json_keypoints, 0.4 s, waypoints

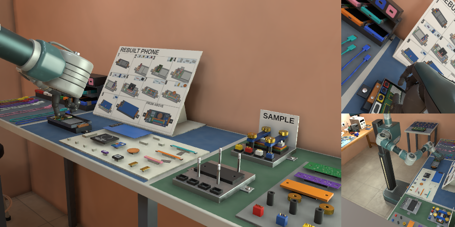R 549 168 29, 11 3 -99, 99 -2 11, 10, tips 18 29 106, 18 64 108, 7 44 63, -10 42 56, -22 42 51. Base. Camera -48 -876 332, 72 65 -25, 68 -74 1
{"arm": {"points": [535.5, 164.9, 148.5, 534.1, 168.4, 27.6, 563.7, 167.9, 31.0], "thumb": [17.6, 29.2, 106.4], "index": [18.0, 63.8, 107.6], "middle": [6.6, 44.3, 63.3], "ring": [-10.1, 41.7, 56.3], "little": [-22.0, 41.6, 50.7]}, "base": [0.0, 0.0, 0.000]}

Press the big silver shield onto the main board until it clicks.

{"arm": {"points": [529.6, 158.1, 166.5, 528.2, 161.6, 45.7, 558.1, 161.1, 49.0], "thumb": [17.6, 29.4, 106.5], "index": [18.0, 63.8, 107.7], "middle": [6.6, 43.4, 73.9], "ring": [-10.1, 40.6, 61.4], "little": [-22.2, 40.0, 55.7]}}
